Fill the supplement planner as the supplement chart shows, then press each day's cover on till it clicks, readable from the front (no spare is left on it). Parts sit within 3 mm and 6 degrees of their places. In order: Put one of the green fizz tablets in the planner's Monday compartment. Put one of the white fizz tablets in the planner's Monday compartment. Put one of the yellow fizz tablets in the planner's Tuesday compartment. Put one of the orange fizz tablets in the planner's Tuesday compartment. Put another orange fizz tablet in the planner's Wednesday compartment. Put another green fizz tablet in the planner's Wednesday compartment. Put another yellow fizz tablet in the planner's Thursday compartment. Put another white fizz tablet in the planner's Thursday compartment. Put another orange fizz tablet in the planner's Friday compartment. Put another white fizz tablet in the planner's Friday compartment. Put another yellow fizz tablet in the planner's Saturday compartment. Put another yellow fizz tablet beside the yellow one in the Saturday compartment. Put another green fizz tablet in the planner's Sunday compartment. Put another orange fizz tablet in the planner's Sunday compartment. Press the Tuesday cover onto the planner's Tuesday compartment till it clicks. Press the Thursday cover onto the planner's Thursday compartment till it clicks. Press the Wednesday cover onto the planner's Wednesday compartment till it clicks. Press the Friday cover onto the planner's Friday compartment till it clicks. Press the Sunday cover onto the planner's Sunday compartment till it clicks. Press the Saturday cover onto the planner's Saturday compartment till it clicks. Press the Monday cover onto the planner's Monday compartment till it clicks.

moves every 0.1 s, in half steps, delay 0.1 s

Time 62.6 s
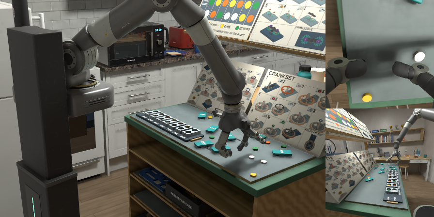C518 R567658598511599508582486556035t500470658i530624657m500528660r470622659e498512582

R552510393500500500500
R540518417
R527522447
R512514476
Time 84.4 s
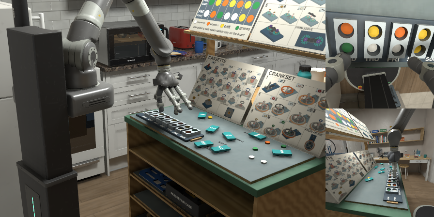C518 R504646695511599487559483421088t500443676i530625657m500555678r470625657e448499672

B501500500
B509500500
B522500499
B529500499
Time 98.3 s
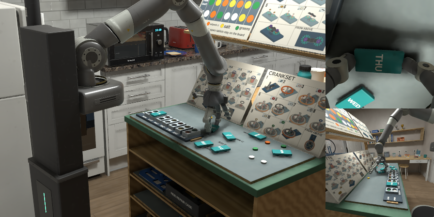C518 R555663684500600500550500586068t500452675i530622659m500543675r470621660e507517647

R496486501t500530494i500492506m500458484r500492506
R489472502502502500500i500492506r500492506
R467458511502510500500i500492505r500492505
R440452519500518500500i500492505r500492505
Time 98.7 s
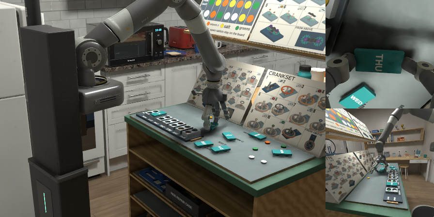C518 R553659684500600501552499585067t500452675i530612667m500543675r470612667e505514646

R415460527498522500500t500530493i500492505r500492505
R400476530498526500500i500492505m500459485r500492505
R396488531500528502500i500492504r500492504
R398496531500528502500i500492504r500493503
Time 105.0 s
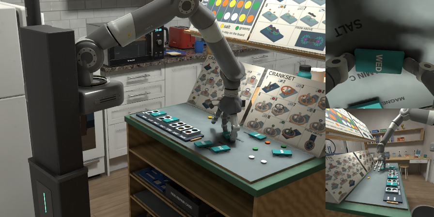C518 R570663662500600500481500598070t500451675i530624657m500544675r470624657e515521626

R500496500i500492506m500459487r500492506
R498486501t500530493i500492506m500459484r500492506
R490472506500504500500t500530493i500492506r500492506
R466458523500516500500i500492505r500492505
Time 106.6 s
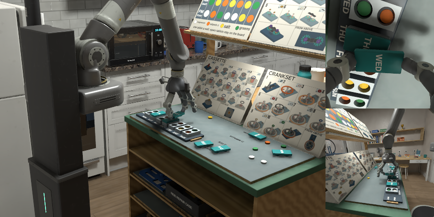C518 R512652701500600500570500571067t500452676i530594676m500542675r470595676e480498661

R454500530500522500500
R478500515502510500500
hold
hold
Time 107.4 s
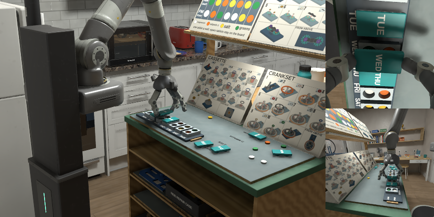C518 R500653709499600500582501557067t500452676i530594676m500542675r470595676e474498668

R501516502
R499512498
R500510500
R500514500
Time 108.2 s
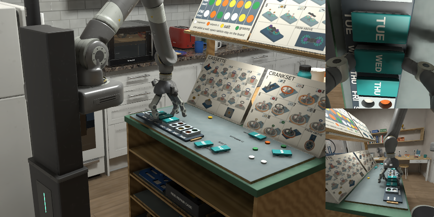C518 R500658709498600498583502556067t500452676i530594676m500542674r470595676e476502671

hold
R498506500
R498496500
R500496500
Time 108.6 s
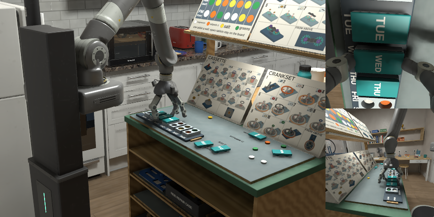C518 R501658709498600498583503556067t500452676i530594676m500542673r470595676e477502671

hold
hold
Rt500516498m500479495
Rt500501500m500499500
R499484498t500499500m500501503
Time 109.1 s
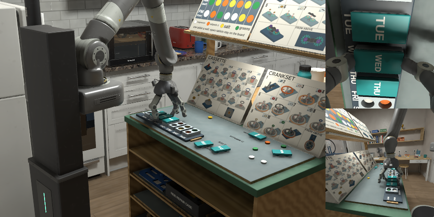C518 R501658709498600498583503556068t500451676i530594676m500542674r470595676e476502671

R501468496t500498500m500502505
R507460487t500496500m500502503
R515466473500504500500t500491500i500510495m500509501r500510495
R534482442500508500500t500494500i500516491m500509500r500519490
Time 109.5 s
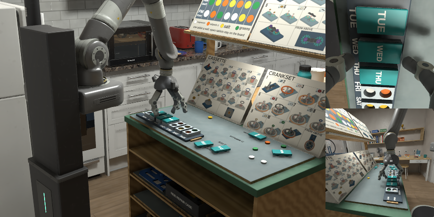C518 R501652707498600499583502556074t500448676i530594676m500546678r470595676e475498667

R554494412500510500500i500522488r500522486
R564500394500512500500t500498500i500516490r500514490
R565502390500512500500i500512491
R565500390500514500500i500508494m500501500r500505496
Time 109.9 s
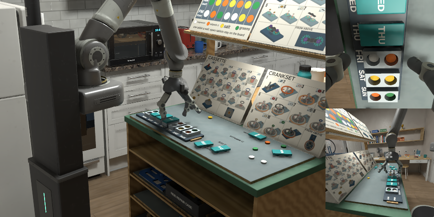C518 R513650687498600499587502549088t500442676i530617663m500554678r470614666e479494657

R565498390500514498500i500506495r500506495
R564500388500512498500
R564502388500512498500r500505496
R565508392500514500500i500501499
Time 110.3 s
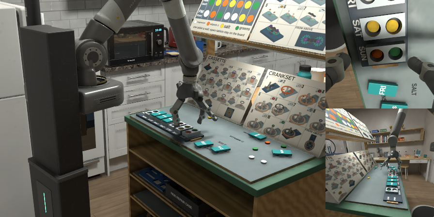C518 R528650663499600500592501540088t500443676i530624658m500554678r470616664e487493643

R561514399500512500500r500505496
R547522423500510498500r500505495
R529526449r500505496
R514516477499502498500r500505496
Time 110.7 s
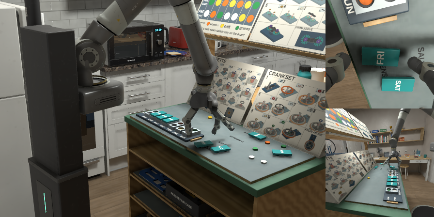C518 R540654643499600501595500532089t500443676i530625657m500554678r470621661e495496630

R503504495498502500500
Rr500503498
hold
R500504500t500504500m500496500
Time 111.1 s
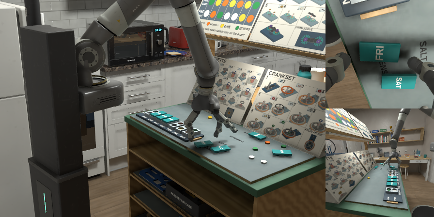C518 R541655641500600500595500531089t500443676i530625657m500554678r470625656e497498629

R500522500t500505500m500495500
R500538500500498500500m500495500
R500538500t500505500m500495500
R500526500t500505500m500495498
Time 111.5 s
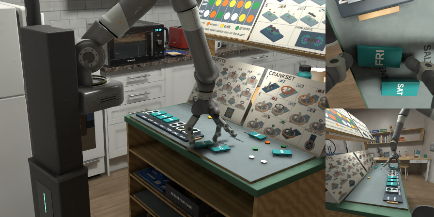C518 R541661641499600500595501532080t500447676i530625657m500550678r470624658e500501630

R500512502t500505499m500495497
Rt500505496m500494492
R500500500t500501500m500498500
Rt500511500i500496503m500483500r500499501
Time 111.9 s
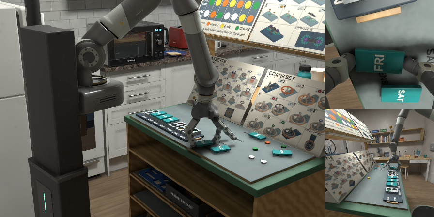C518 R541663641500600500595500532071t500451674i530625657m500545673r470624658e502504630

Rt500522498i500493506m500468496r500496504
Rt500530494i500492506m500457487r500492507
R500496500i500492506r500491507
R500486502500498500500t500530493i500492506m500458484r500492506
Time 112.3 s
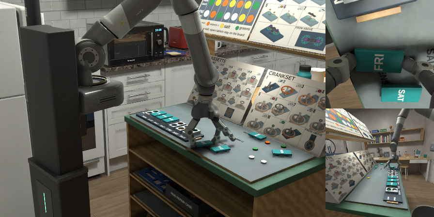C518 R541663641500600500595500532067t500452675i530617663m500543676r470618663e502504630

R497472503500492500500i500492505r500492506
R493458513500470500500i500492505r500492505
R486452523500448500500i500492505m500459485
R480462534500430500500i500492505
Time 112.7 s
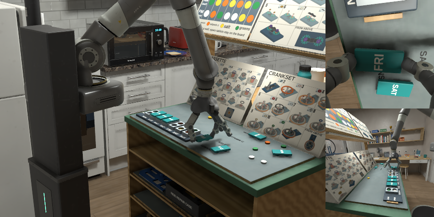C518 R540656643500600500588500547067t500452675i530607669m500542675r470607671e499500629

R478476540500418500500i500492504r500495503
R478490540500416500500i500492504r500494503
R478498540500414500500i500493503
R476500540500414500500
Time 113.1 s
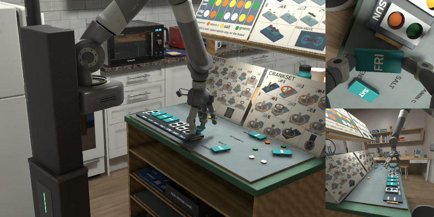C518 R535652652500600500544500590067t500452675i530598675m500543675r470601674e495495628

R476500540500414500500r500496502
R476500542500414502500
R478500542500416502500
R478500540500416500500
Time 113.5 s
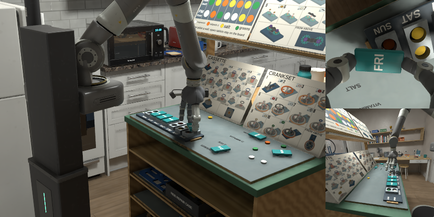C518 R529652661500600500478500597067t500452675i530595676m500543675r470597676e495496627

R476500540500416500500
R476500540502416500500
R478500540502414500500e512512493
R478500540500414500500e513512497
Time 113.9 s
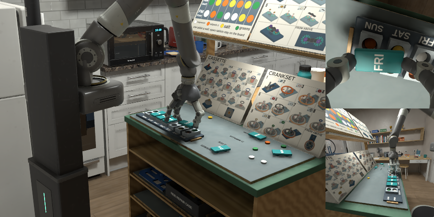C518 R524652670500600500422500563067t500452675i530594676m500543675r470597676e497497627

R478500542500414500500e512512501
R476500542500414500500e512514503
R476500540500414500500
R479500538502416500500
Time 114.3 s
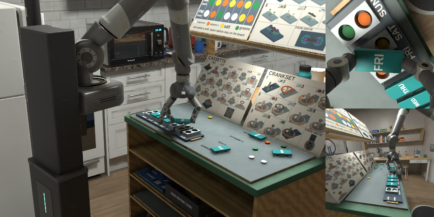C518 R519652679500600500400500500067t500452675i530594676m500542675r470597676e500500627

R479500538502420500500
R485500529500440500500
R489500520500462500500
R494500509502480500500
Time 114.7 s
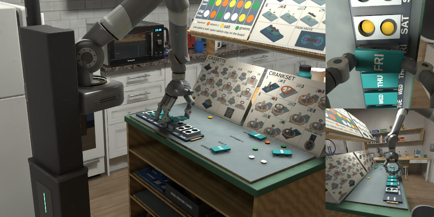C518 R515652686500600500414500449067t500452675i530594676m500542675r470597676e502503628

hold
hold
hold
R500510502500500498500
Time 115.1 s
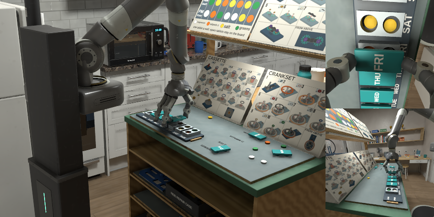C518 R515652687500600501417500444067t500452675i530594676m500542675r470597676e503504628

R498520501500498498500
R498522500
R500516500
R500512500
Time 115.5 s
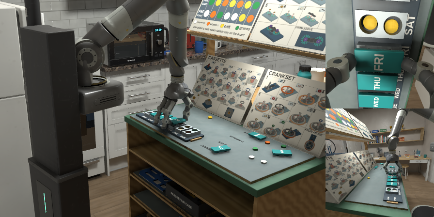C518 R514656687500600501418501443067t500452675i530594676m500542675r470597676e504505630

R500512500
R500514500500500498500
R500514500
R500516500
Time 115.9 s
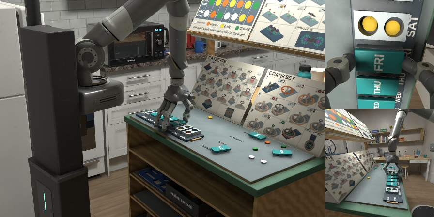C518 R514658687501600501418502443067t500453675i530594676m500543675r470597676e504507632

R500522500
hold
hold
R499506498
R499496498
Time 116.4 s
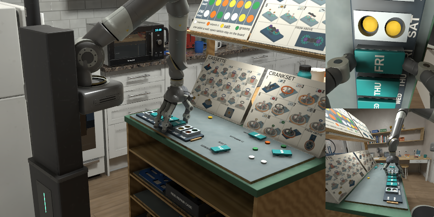C518 R515659687502600501418502443067t500453675i530594676m500543674r470597676e505507633

R498496500
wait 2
R500498500t500515498m500478495
Rt500501500m500499500
R500486500t500499501m500501503
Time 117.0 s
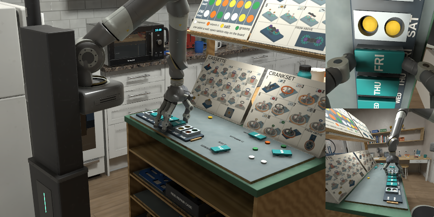C518 R514658687501600501418502443067t500453675i530594676m500543674r470597676e504507632

R500472498t500498501m500502504
R500456492500504500500t500497500m500502502
R502452484500510502500t500492500i500509496m500508501r500508496
R509464469500520502500i500516492m500508500r500517490
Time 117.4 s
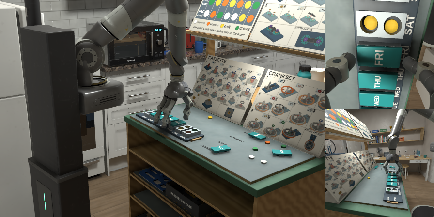C518 R515652686501600501417502444073t500450676i530594676m500546678r470596676e502503629

R515482452500530500500i500517491r500516490
R517494445500536500500i500516489m500503500r500515490
R519498445500538502500i500514489r500513490
R527500447500538502500i500511492r500509492
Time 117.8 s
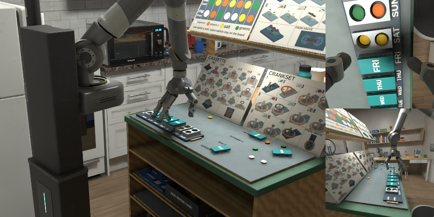C518 R517647677501600501407501463088t500443676i530613666m500554678r470615665e498497622

R534500451500538500500i500507495
R539500456500538500500r500503497
R546500462498538500500r500503497
R555500466498540500500r500503497
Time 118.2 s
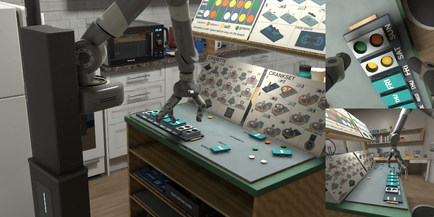C518 R524647666501600501400501492088t500443676i530625657m500554678r470619662e497496616

R562502472500538500500i500501499r500503497e518516477
R571500478500538500500r500503497
R582500485500538500500
R590500493500538500500r500505496
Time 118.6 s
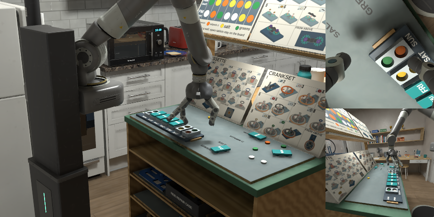C518 R538647660500600500403500523088t500443676i530623658m500554678r470616664e500500612

R597500496500538500500i500502498r500506495
R607500501500538500500r500506495
R614500505500538498500r500505496
R620502512500538498500r500505496
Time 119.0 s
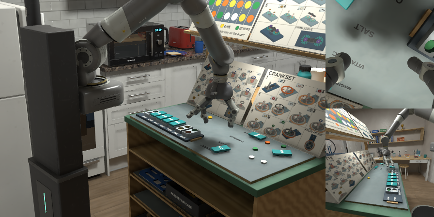C518 R560647658499600500414499551088t500443676i530623659m500554678r470619662e508508612

R624506515499538498500r500504496
R613516517499534498500
R603526516500530498500r500503497
R591530514500524498500r500503497
